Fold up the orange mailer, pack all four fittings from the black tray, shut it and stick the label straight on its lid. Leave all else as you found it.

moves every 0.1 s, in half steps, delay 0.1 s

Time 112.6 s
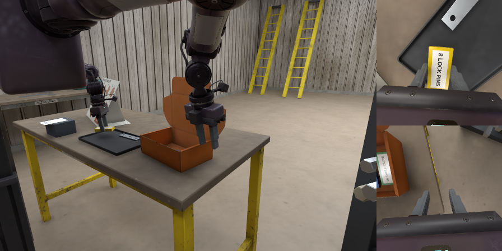C516 R516562410515598514569500428040e512471330 L390584532511599500501500400044e325473510

L586452436500472500500
L595458429500468500500
L596460427500468500500
L596464427500470500500
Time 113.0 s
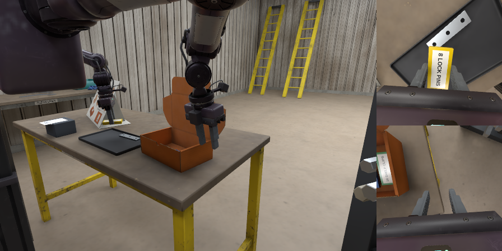C516 R516562410515598514569500428040e512471330 L408573521510599503520500402044e333472515

L594468427498472500500
L594476427498472500500
L596484427500474500500
L595492429500476500500
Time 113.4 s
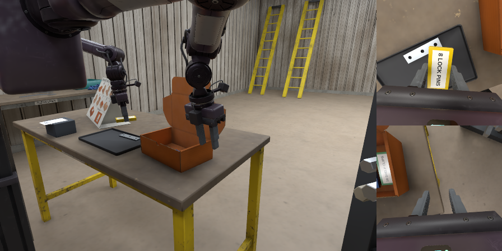C516 R516562410515598514569500428040e512471330 L429566505509599504541500409044e357471523

L593498431500478498500
L591502431498480498500e624504482
L591500429498480500500e630488469
L591500431500478500500e625490458
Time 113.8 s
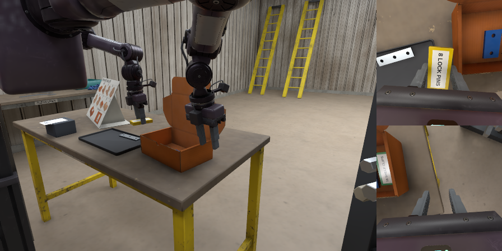C516 R516562410515598514569500428040e512471330 L450566490509599506556500417044e385473522

L587506434500480498500e608506451
L566532449500486498500
L541560468500490498500
L516578486
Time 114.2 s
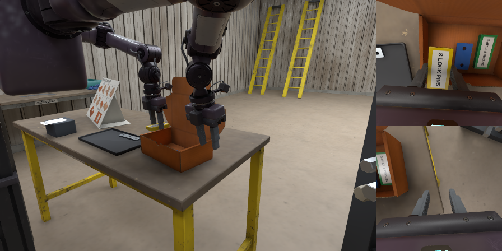C516 R516562409515598514569500428040e511471329 L469569477507599507567501426044e409474513

L500582498
L495572503
L495558503
L496542499
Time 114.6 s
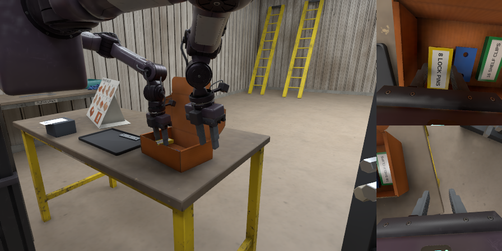C516 R516562410515598514569500428040e512471330 L472586475508599507569500427044e413484509

L496528499
L498514500
hold
L496498501
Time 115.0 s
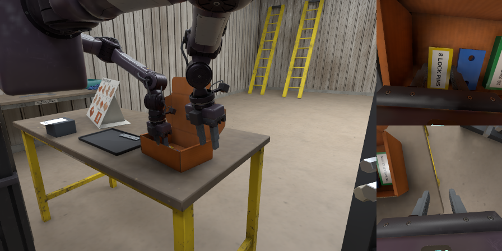C516 R516562409515598514569500428040e511471329 L472593475508599507568500427044e413488508

hold
hold
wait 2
L496498501
hold
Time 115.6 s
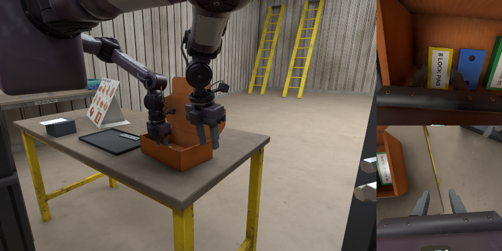C516 R516562409515598514569500428040e511471330 L471593475508599507568500427044e413488508

hold
hold
L498498500500500500510
hold
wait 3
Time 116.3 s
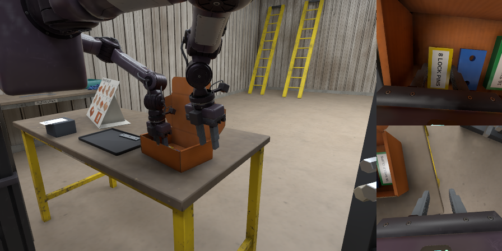C516 R516562409515598514569500428040e511471330 L471593475508599507568500427044e413488508

hold
L498488502
L498466502
L498438500
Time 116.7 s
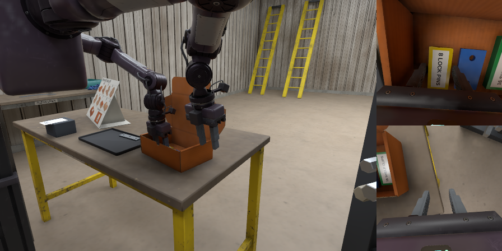C516 R516562409515598514569500428040e511471330 L471592475508599507568500427054e413487508

L496416497
L491406505500504500500
L479406517500510502500
L458428536500522502500e455438532
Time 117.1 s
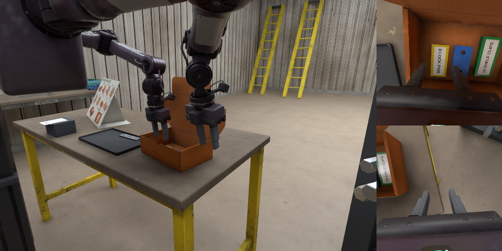C516 R516562409515598514569500428040e511471330 L471576476508599507567500426054e410479511

L432462561500538500500e427444540
L416488577500548500500
L409498580500550500500e385494540
L409498580500550500500
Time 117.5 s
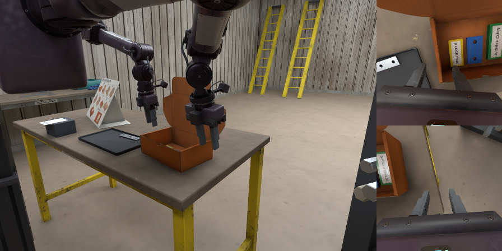C516 R516562409515598514569500428040e512471330 L458566487509599505547500411054e394468520

L409500580500550500500
L414502578500554500500
L416508577500558500500
L422514573502560500500
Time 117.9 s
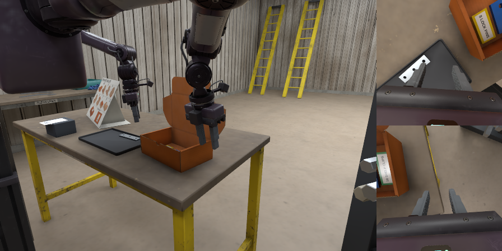C516 R516562410515598514569500428040e511470330 L439566505511599501509500400054e366467524

L435520567502562500500
L447524557500560500500
L457526548500556500500
L466524537502546500500
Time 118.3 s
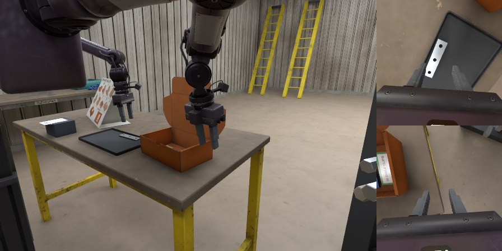C516 R516562410515598514569500428040e512470330 L424570519510599496465500406054e350468522

L476516525502534500500
L486510514500520500500
L493504505500508500500
hold
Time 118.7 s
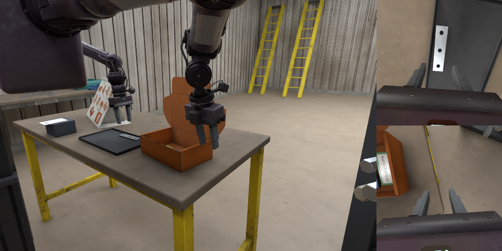C516 R516562410515598514569500428040e512470330 L419574526509599494441500419054e348469521

hold
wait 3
L500498498
hold
hold
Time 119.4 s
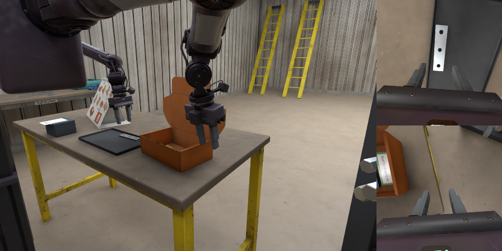C516 R516562410515598514569500428040e512470330 L419574526509599494441500420054e348469521

hold
L505514493500500500460
L510528489500500500460
L512536490500500500460
L512536490
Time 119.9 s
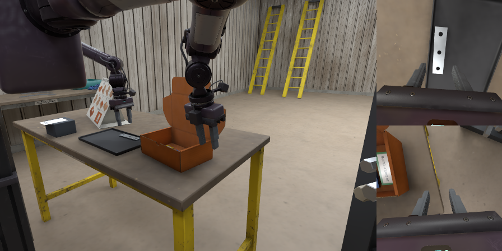C516 R516562410515598514569500428040e512470330 L420578524509599494441500420054e350470522

L512536488502498500460
L512534488502498500470
L510532489
L507530493e516526500
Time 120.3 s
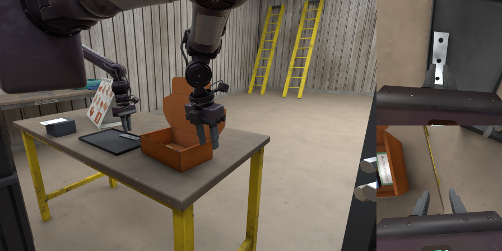C516 R516562410515598514569500428040e512470330 L423586522508599494441500419014e356473523

L503524496
L494518497
L487508494
L479504491
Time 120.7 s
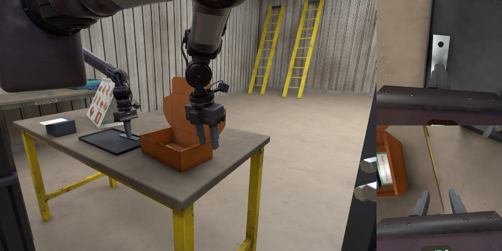C516 R516562410515598514569500428040e512470330 L424591521508599494441500419000e358477523

L471504488
L471504488
L473502488
L475496490
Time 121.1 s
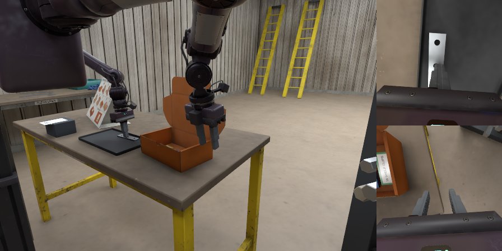C516 R516562409515598514569500428040e512470330 L420591519509599495441501419000e354477522

L485478494
L496458497
L498450500
L498456500
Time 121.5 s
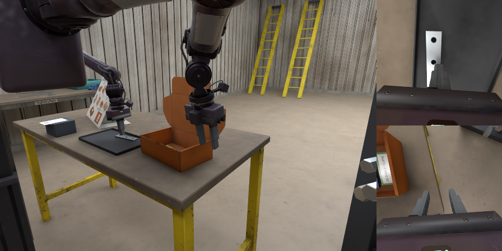C516 R516562410515598514569500428040e512470330 L417587518509599494441501419000e349475521

L500474498
L500492498
hold
hold
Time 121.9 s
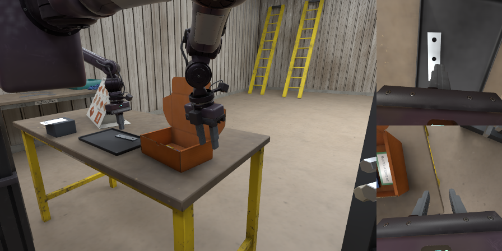C516 R516562410515598514569500428040e512470330 L417581518509599494441501419000e347473521

hold
hold
L497506504500498500540
L497512510500496500540
L496514512500496500540
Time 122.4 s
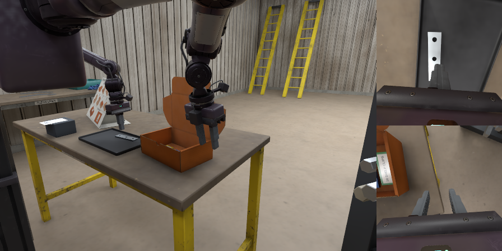C516 R516562410515598514569500428040e512470330 L417582519508599494442500419000e347473521

L498514512500496500540
L499514510500498500540
L497516508500498500532
L497522506
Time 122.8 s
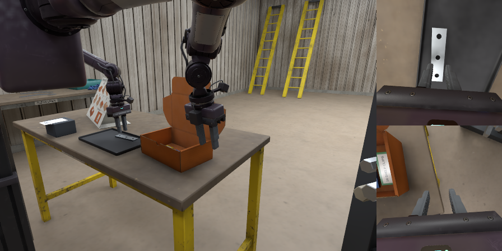C516 R516562410515598514569500428040e512470330 L416585521508599494444500417032e349474521

L497528504500498498500
L498528502
L498526500
L500516500
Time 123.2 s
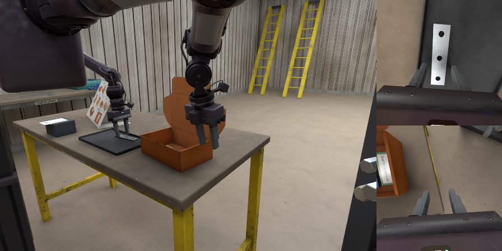C516 R516562410515598514569500428040e512470330 L416591523509599494445500416050e350477521

hold
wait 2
L498498498500500500475
hold
hold
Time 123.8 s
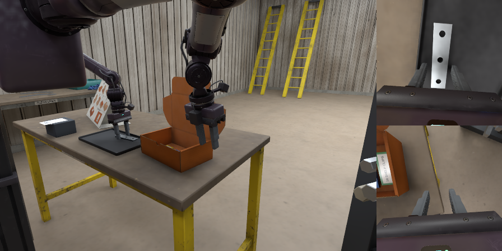C516 R516562410515598514569500428040e512470330 L416593523509599494445500417050e351478521

hold
hold
hold
hold
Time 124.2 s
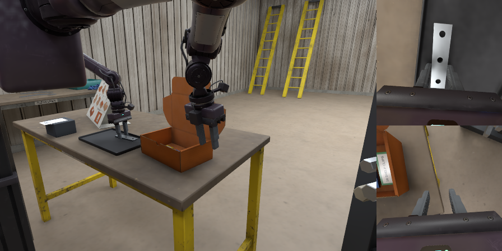C516 R516562410515598514569500428040e512470330 L416593522509599494445500417032e351477521

hold
L498494500500500500490
L498474500
L503450496500498500500
L514434484500488500500
L531426468500478500500e506480503
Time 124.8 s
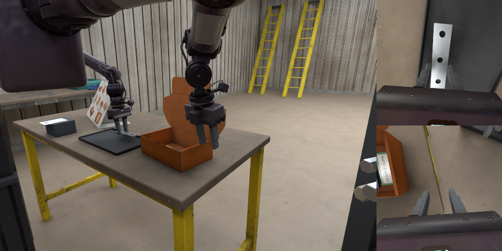C516 R516562410515598514569500428040e512470330 L417586522509599494447500415032e349476521

L554434447500462500500e535484509
L575446430500446500500e565492514
L584454421500440500500e581494516
L587456420500440500500e595496512
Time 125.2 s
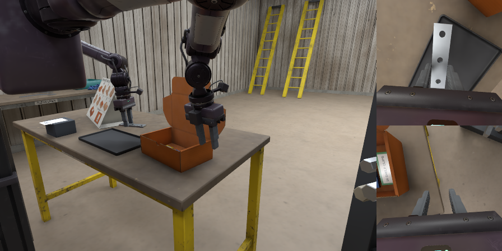C516 R516562410515598514569500428040e511471330 L430573510510599498477500403032e355472523

L585462418498442498500e605496503
L583470417498446498500
L583478419500450498500
L583488419500452500500
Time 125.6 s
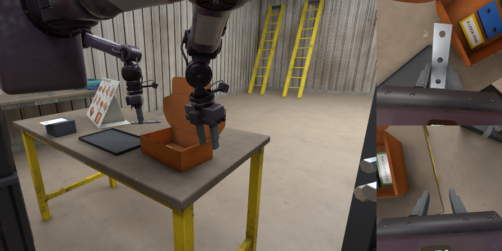C516 R516562410515598514569500428040e512471330 L449566493510599502519500402032e377472524

L583496419498456500500
L582498421498458498500e619496447
L580500421500460498500e614488438
L578502425500460498500e608484429
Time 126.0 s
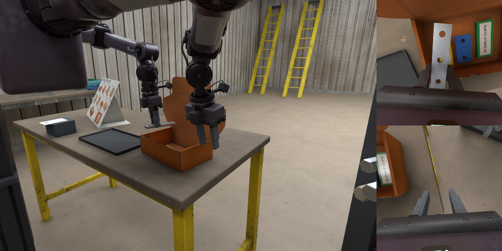C516 R516562410515598514569500428040e511471330 L468566476509599505550500413032e404473516

L564524437500466498500e585506432
L547548454500476498500e561530442
L524570475498488498500e534544463
L505578495e513558478
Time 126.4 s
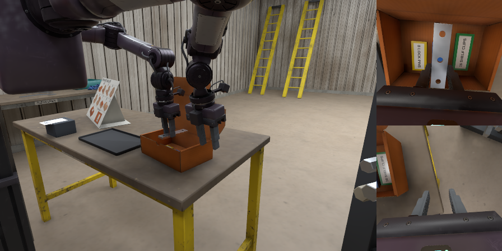C516 R516562409515598514569500428040e512471330 L482573463507599507568501426032e423475502

L495568503
L493554503500500498500
L496540501
L496528499
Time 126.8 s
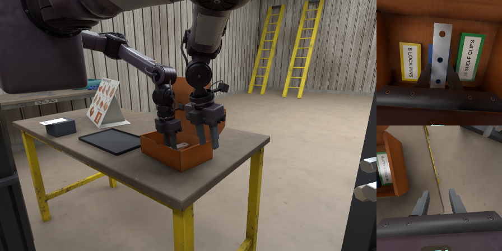C516 R516562410515598514569500428040e512471330 L482588463508599507568500427032e424484498

L498512500
hold
L496498501
hold
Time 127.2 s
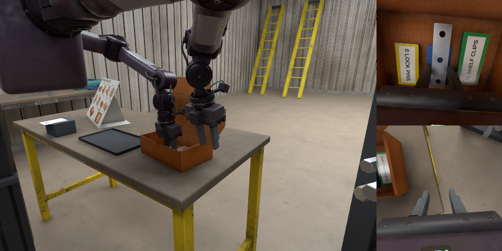C516 R516562409515598514569500428040e512471330 L482591463508599507568500427032e424487498

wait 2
L498496500500498500500
hold
L496498501
hold
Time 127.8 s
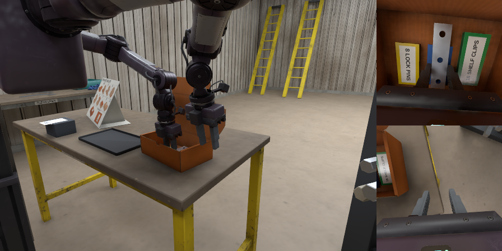C516 R516562409515598514569500428040e512471330 L482591463508599507569500427032e424487497

hold
L498496500
R497488508500500500460 L498498500500500500510
R495468519498500502500
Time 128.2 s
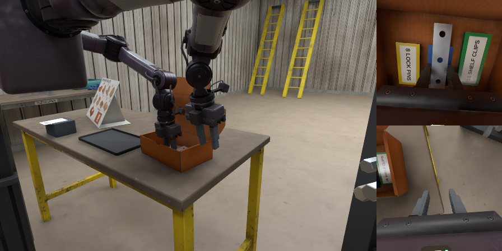C516 R516562410515598514569500428040e512471330 L482591463508599507569500427032e424487498

R495442536495500503500
R494418552495500505500
R493402562495500505500e524442572
R492396566493500505500e516410581
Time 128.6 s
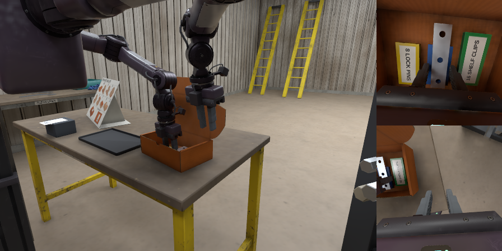C516 R515548419512599512569501428021e515467337 L482591463507599507569500427042e424487498

R494392568493500507500e502394583 L496484499
R492394568493500507500e486388581 L496462499
R491400572493500507500e470384582 L498436500
R490410579495500507500e462400591 L496414499
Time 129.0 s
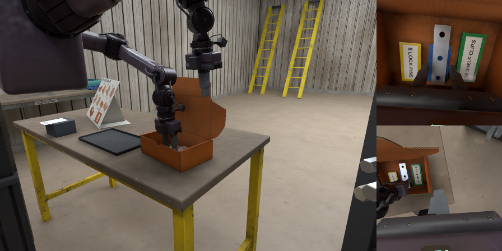C516 R515525433507600507569500428000e516445354 L482586463508599507569500427042e424485499

R491430590495502505500e467434600 L491404509498500500500
R487456599495500505500e465458612 L480406525492502497500
R487476605495500505500e460472617 L468426550487502492500
R488486605495500503500e461488616 L453452572480500487500
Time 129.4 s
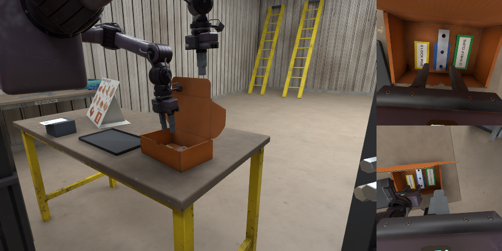C516 R513512454502600503569500427000e507428375 L479566467510599504568496427042e419475505

R487492591497500504500 L443470585476500484500
R488496567 L440476588474502482500
R492496537500500500500 L441476584474502484500
R498498512 L441476584476502484500
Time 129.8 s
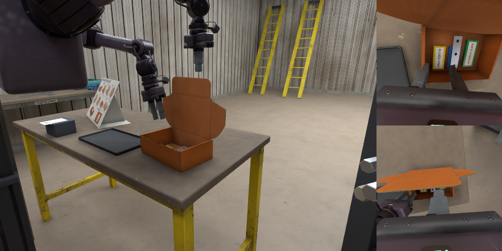C516 R510510472500600500568500427000e500427396 L467559486522597486566475429042e390473521

L443476585476502484500e377498510
L443476585476502484500e393498500
L449476587476502484500e416498494
L456476593476502484500e443496490
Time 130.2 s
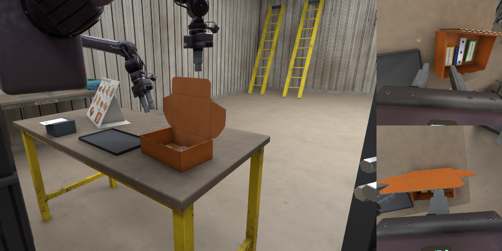C516 R510510473500600500568500427000e499428398 L454554504533589468560454435042e362473524

L487480587480500487500
L534488572489500492500
L559496551496500497500
R503500494 L556498532
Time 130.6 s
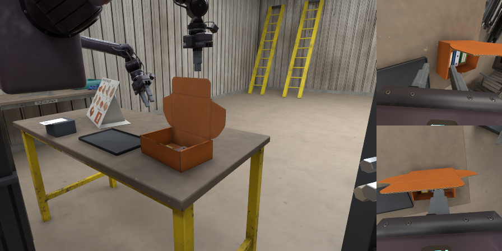C516 R510510473501600500568500427000e499428398 L455551523540581457555441441042e358472523

L534498515500500500500
L512496504
hold
hold
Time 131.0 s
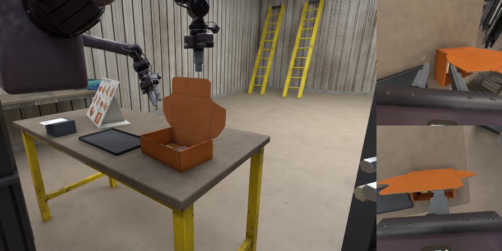C516 R511510473500600500568500427000e499427398 L462551526540581457555441441042e367472524

hold
hold
hold
R503500494 L503500494
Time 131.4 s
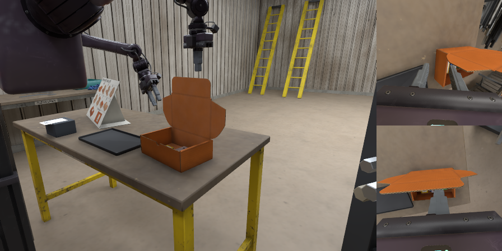C516 R510510473500600500568500427000e499427398 L462551527540581457555441441042e367472524

R503500492
L501498494
hold
hold
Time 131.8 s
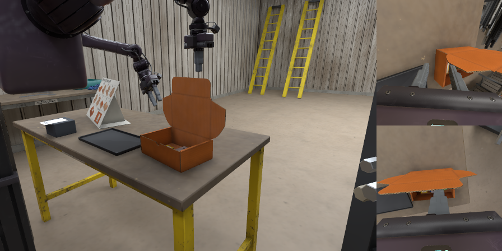C516 R511511472500600500568500427000e499428398 L462551526540581457555441441042e367472524

R500502498 L500498498500500500515
R499518496
R499534496
R501530496
R499518494
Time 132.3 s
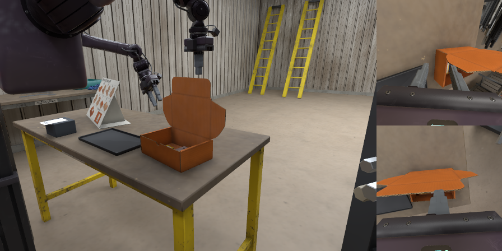C516 R511515473500600500568500427000e500429398 L462551526540581457555441441051e367472524

R490510488 L499498496
R481510481
R474514474
R466518467
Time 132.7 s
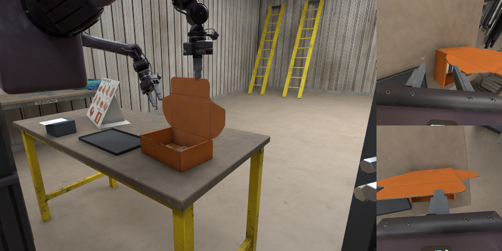C516 R509517471501600500568500427000e502430396 L462551526540581457555441441057e367472524

R459526462
R456536457
R457546459
R463554464e516516486
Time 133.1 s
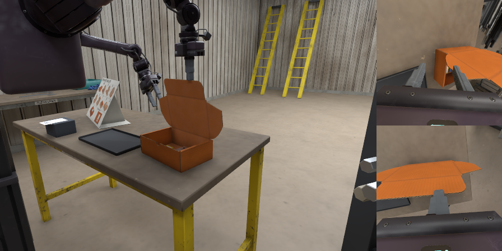C516 R501518463501600501568500427000e505430390 L462550526540581457555441441057e368472524

R470556471
R473550476
R479546481
R486546486
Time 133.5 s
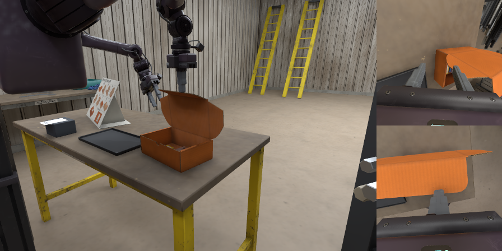C516 R495529457500600500568500427000e508434387 L462551526540581457556441441057e368472524

R498542498
R507536505
R514532512
R520528517
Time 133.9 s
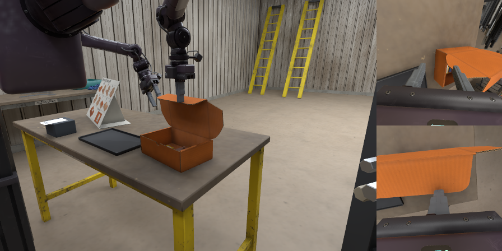C516 R494538456500600500568500427000e510438389 L462551526540581457555441441057e367472524

R520526517
R516516513
R502480500
R491442491e490470484
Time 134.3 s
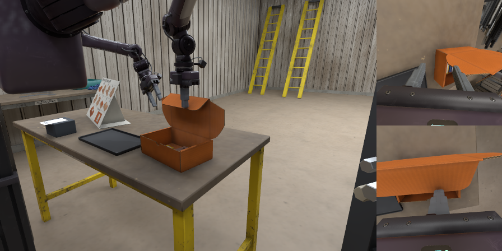C516 R498543460500600500568500427000e510441393 L462551526540581457555441441057e367472524

R495430493e486464484
R502436500e487470492
R509440505e486476498
R511446508e486478502
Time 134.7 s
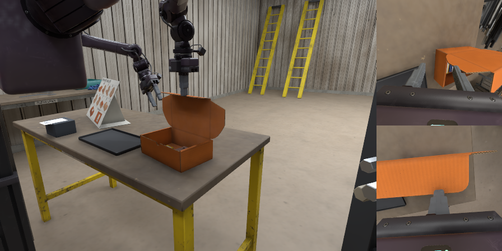C516 R497530459501600500568500427000e508434389 L462551526540581457555441441057e367472524

R506468503
R500488498
R499498496
hold
